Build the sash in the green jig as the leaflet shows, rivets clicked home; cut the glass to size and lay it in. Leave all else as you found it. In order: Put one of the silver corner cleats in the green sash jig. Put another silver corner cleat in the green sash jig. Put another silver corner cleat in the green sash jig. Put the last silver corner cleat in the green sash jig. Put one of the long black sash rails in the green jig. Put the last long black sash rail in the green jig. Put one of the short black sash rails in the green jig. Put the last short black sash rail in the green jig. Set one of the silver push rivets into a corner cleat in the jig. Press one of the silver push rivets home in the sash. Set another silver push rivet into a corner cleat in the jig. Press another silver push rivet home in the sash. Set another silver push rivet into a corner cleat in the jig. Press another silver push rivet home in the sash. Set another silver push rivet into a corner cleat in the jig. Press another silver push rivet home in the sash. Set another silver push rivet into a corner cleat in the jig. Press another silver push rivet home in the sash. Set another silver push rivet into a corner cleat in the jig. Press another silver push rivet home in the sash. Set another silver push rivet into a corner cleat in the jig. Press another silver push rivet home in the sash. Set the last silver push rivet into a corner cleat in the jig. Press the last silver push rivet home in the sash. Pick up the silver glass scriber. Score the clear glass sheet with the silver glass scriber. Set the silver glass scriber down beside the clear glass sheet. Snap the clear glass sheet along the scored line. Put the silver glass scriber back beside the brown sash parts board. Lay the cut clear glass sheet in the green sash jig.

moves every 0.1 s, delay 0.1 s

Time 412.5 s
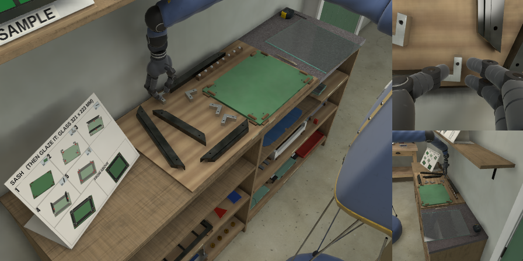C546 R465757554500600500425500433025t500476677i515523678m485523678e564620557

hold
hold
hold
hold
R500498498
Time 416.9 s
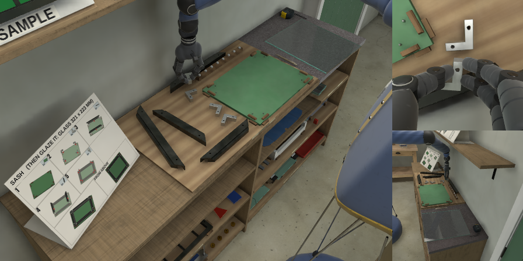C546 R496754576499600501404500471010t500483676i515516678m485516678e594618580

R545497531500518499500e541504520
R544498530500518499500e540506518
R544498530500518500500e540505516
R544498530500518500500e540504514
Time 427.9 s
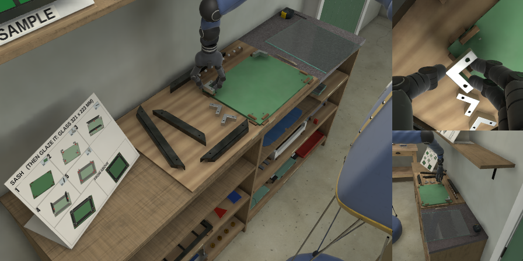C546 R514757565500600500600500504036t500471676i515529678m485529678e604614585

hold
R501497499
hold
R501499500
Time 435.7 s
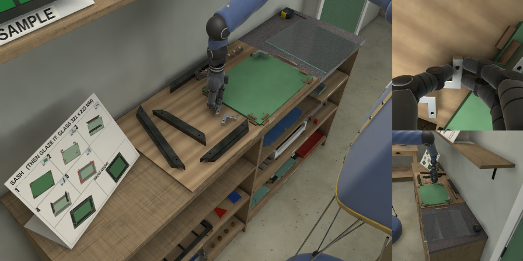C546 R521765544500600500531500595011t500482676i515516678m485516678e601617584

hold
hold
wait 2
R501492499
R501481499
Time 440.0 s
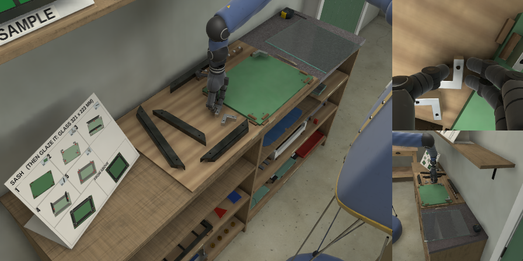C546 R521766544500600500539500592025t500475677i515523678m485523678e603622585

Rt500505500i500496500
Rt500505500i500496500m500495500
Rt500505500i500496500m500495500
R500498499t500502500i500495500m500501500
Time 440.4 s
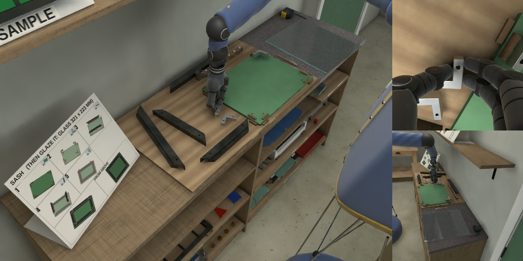C546 R521766544500600500539500592015t500481677i515519678m485518678e603622585

Rt500503498i500498499m500497498
Rt500509496i500494497m500492497
Rt500515494i500490496m500488496
Rt500515494i500490496m500488496
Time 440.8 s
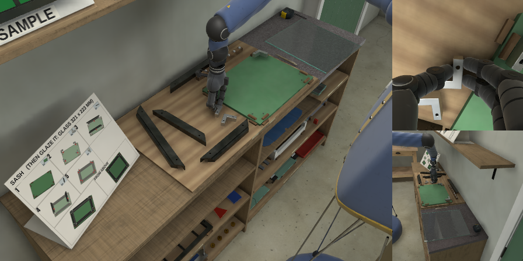C546 R521766544500600500539500592012t500483676i515517678m485517678e603622585

Rt500515494i500489496
Rm500488496
hold
hold
R501492499
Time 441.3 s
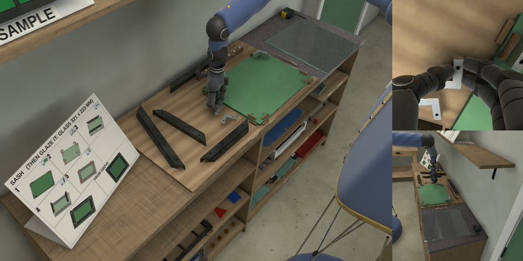C546 R521766544500600500539500592011t500483676i515517678m485517678e603622585

R501482499
R505474497500507500500
R514472494500519500500
R521479492500529500500
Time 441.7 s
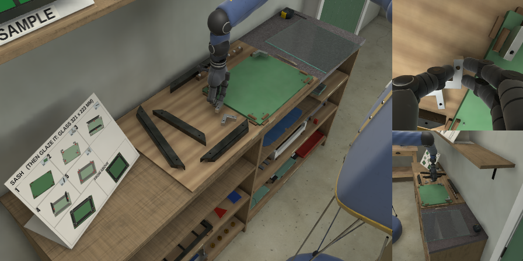C546 R523758543499600500547500588011t500483676i515517678m485517678e605619586

R525489492500535500500
R528496491500537499500e520507509
R528498491500538499500e519507508
R527498490500538500500e520508508
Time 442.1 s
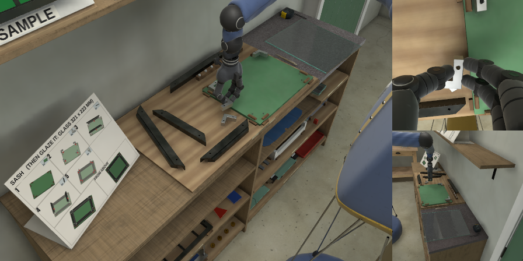C546 R534754540499600501585500552011t500483676i515517678m485517678e614619590

R528498490500538500500e521508508
R528498490499538499500e520508507
R528498491499539499500e521508507
R528498491500539500500e522508507
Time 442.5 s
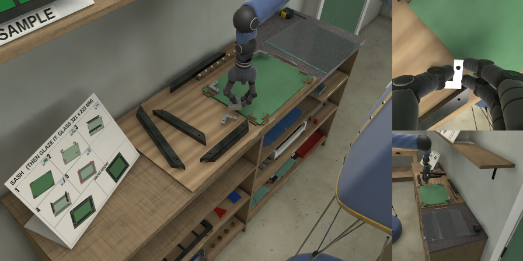C546 R546753536500600500600500496011t500483676i515517678m485517678e623622593

R528498490500538500500e521508506
R526499490500535499500e518508505
R522501492499530499500e516506504
R515505494500521500500
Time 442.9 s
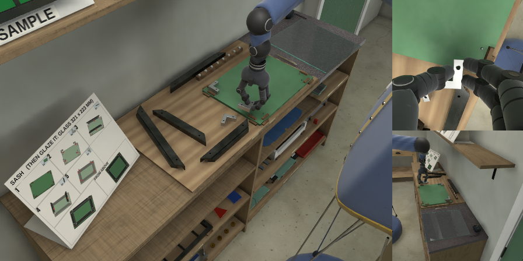C546 R559754532500600500580500440011t500483676i515517678m485517678e633626596

R508509496500511500500
R503509498500504499500
R500503499
hold
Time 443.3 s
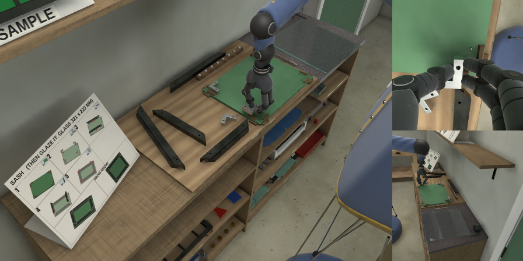C546 R561757531501600500573500432011t500483676i515517678m485517678e633628596

hold
hold
R511499500499500501500
R521501501498499501500
R521504501
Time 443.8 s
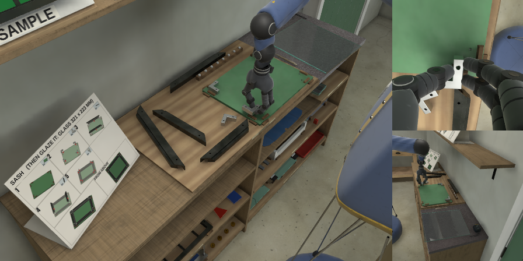C546 R564758532500600499573499432011t500483676i515517678m485517678e639629597

R514505499499500500500
R507505499
R502506499
R500505498
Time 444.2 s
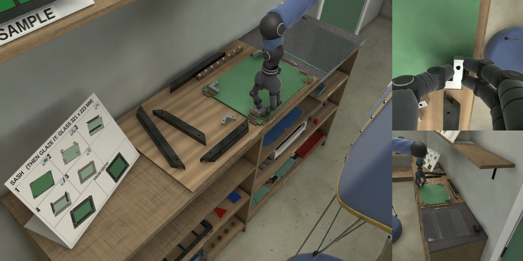C546 R569760532500600498574499432011t500483676i515517678m485517678e643631598

R500504498
hold
hold
R501500499t500511496i500492498m500491497
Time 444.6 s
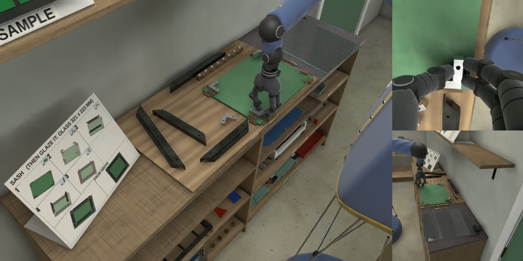C546 R569762532500600498574498432011t500483676i515517677m485516678e642632598

Rt500504499i500497499m500497499
Rt500499500i500501500m500501500
Rt500498500i500502500m500502500
Rt500498499i500504500m500504500
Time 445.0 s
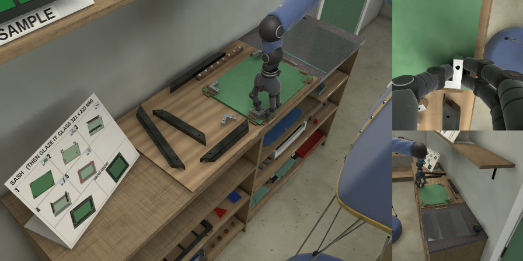C546 R569762532500600498574499432013t500481677i515517677m485517678e643632598

Rt500497499i500505500m500505500
Rt500487500i500515501m500515501
Rt500482500i500525501m500524501
Rt500486500i500526501m500525500
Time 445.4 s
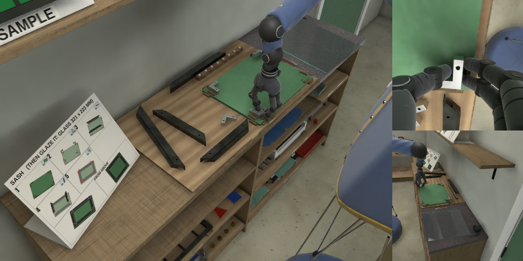C546 R569762532500600498574499432028t500473677i515524677m485524677e643632598

Ri500514500m500514500
Ri500499500m500501500
Rm500495500
Ri500494500m500494500
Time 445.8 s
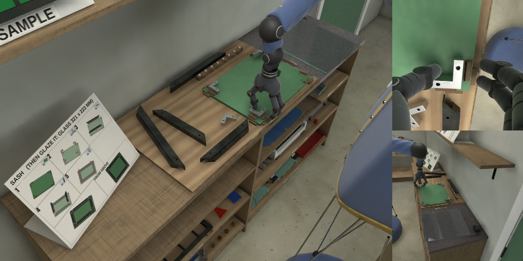C546 R569762532500600498574499432057t500463676i515542678m485542678e643632598

hold
hold
hold
R500496499
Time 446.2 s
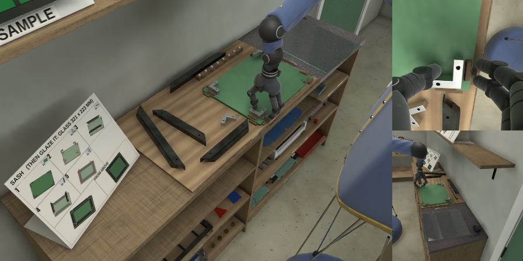C546 R569762532500600498574499432052t500462676i515537678m485536678e643632598

R500487499
R498479498e503488501
R485476496500504500500e490486498
R470479494500508500500e476489495
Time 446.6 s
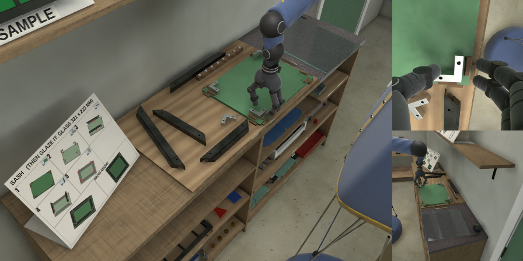C546 R568756532500600498573499432051t500462676i515537678m485536678e643629598

R459488492501511499500e464495493
R454497491501513499500e457499490
R452501491501513500500
R455501491501512500500
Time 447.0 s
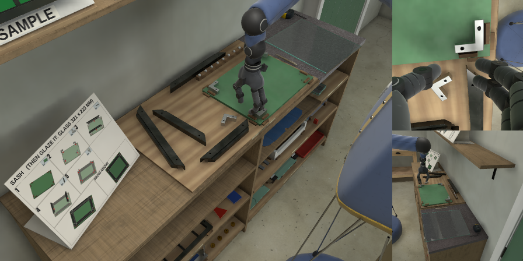C546 R547753529500600499558499418051t500462676i515537678m485536678e622626593

R461502492501511500500
R468503493501509501500
R481507496501505501500
R493509498501502501500
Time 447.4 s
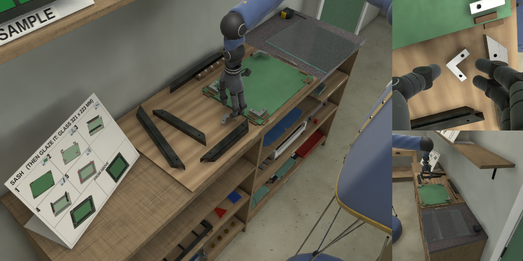C546 R533754527501600500547499412051t500462676i515537678m485536678e611628589

R499506499
hold
hold
hold
R500506498
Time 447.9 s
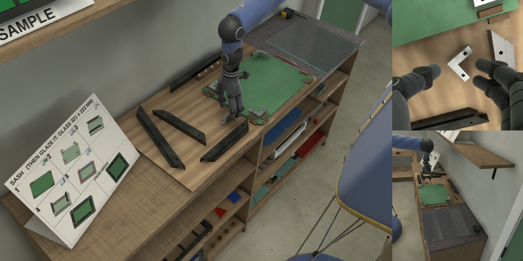C546 R533757527500600500546500411051t500462676i515537678m485536678e609630588

R501513499e500508500
R501516500e500509500
R500515500e500509500
R500511499
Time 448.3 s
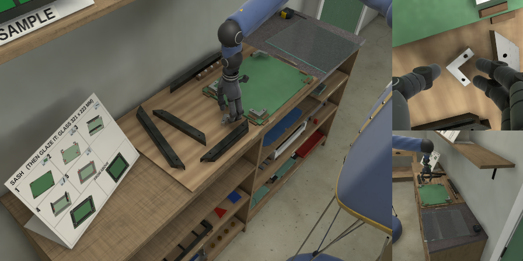C546 R533763527500600500546500411051t500462676i515537678m485536678e608633588

R501507498
hold
hold
hold
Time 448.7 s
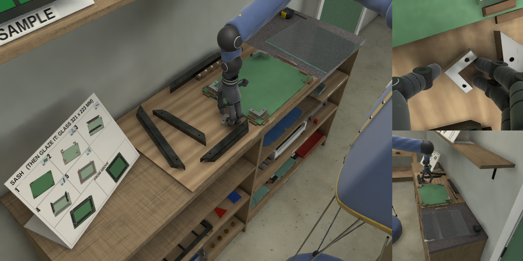C546 R533766527500600500546500411051t500462676i515537678m485536678e608635588

Rt500505500i500496500m500496500
hold
Ri500496500m500496500
Rt500504500i500496500m500496500
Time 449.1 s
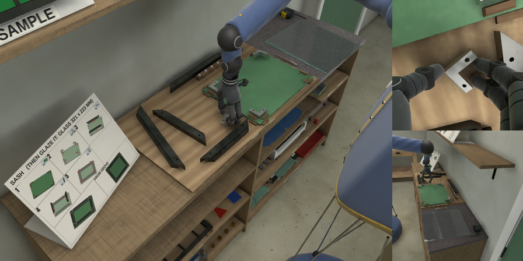C546 R533766527500600500546500411043t500467676i515533678m485533678e608635588

Rt500504500i500496500m500496500
Rt500499500i500496500m500496500
Rt500499500i500501500m500500501
Rt500506498i500497499m500497499
Rt500513497i500492498m500493498
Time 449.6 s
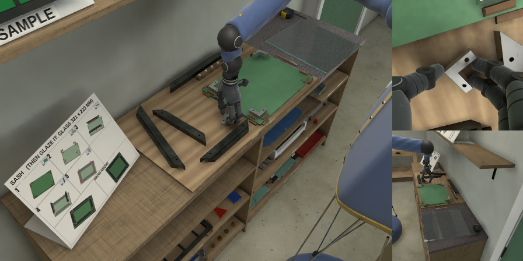C546 R533766527500600500546500411040t500468676i515531678m485530678e608634588

Rt500517495i500488497m500488496
Rm500489497
Ri500488497m500488497
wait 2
R500492499
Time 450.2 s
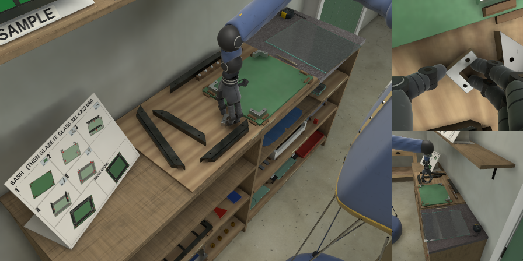C546 R533766527500600500546500411036t500471676i515529677m485529678e608635588

R500481499
R507474504500505500500
R520473513499513500500
R530479522499520500500
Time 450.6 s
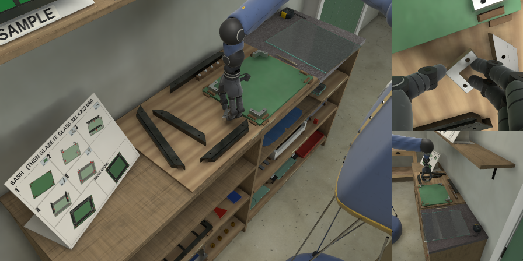C546 R537757530500600500538500407036t500471676i515529677m485529678e615630591

R537490528500525500500
R540497530500527499500e551500515
R540499530500527499500e552499513
R540498530500527500500e553501511
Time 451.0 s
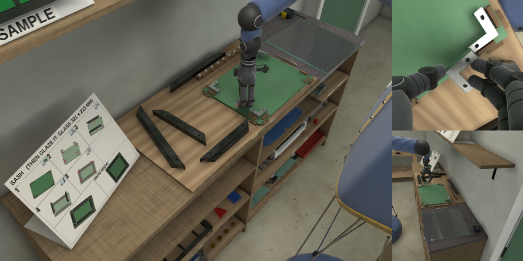C546 R551754541500600499504499400036t500471676i515529677m485529678e632629596

R540498530500527500500e556502509
R540497530500527499500e555503506
R540498530500527499500e554503504
R540498530501527499500e556502502
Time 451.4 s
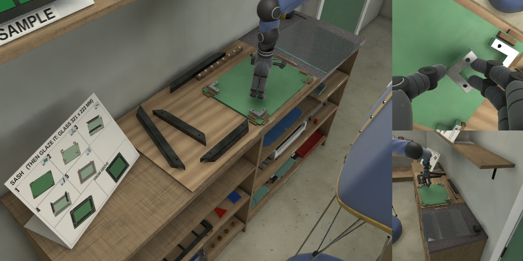C546 R569754555500600499463499407036t500471676i515529677m485529678e656630599

R540498530501527500500e555501499
R540498530500528500500
R540497530500527499500
R541498530500527499500
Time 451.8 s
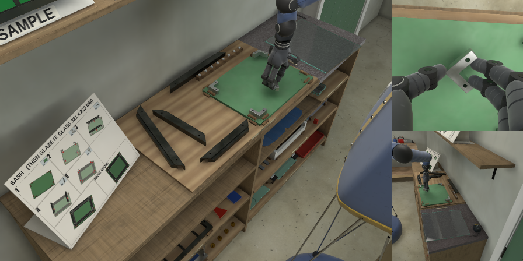C546 R590754571500600500424500435036t500471676i515529677m485529678e686631597

R540498530501527500500
R540498530501527500500
R540497530500527500500
R538498528500525499500
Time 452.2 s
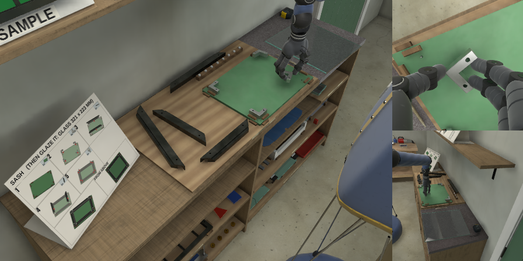C546 R608754584499600500404499472036t500471676i515529677m485529678e709632592

R533500524500522499500
R523504516501516500500
R512508508501509500500
R504508502
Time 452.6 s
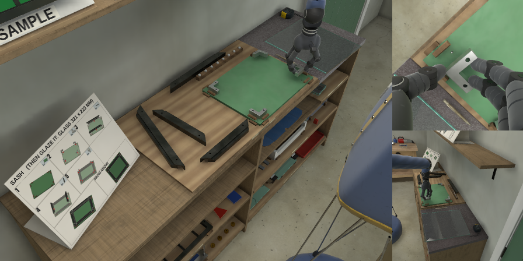C546 R618756592500600500400500496036t500471676i515529677m485529678e719633588

hold
hold
R501498499
hold
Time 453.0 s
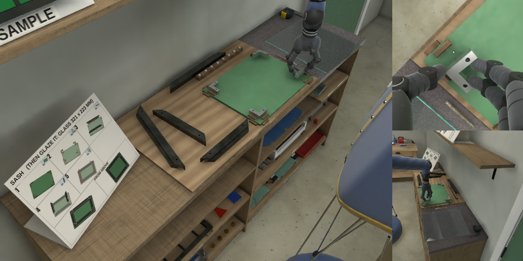C546 R619757593500600500400500497036t500471676i515529677m485529678e719633588

R505500498
R512502498500501499500
R515504498499501499500
R510505498499500499500
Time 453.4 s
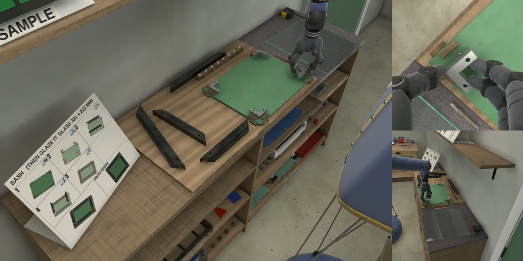C546 R622759592501600500400501497036t500471676i515529677m485529678e720633587

R505506498
R502505499
R501504499
R500504498
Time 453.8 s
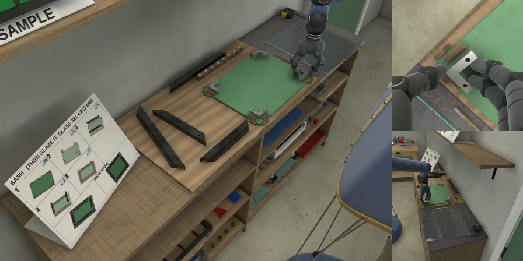C546 R624762592502600499400501497036t500471676i515529677m485529678e721634587

R500502498
hold
hold
Rt500511497i500491498m500491498
R500499499t500504499i500497499m500497499
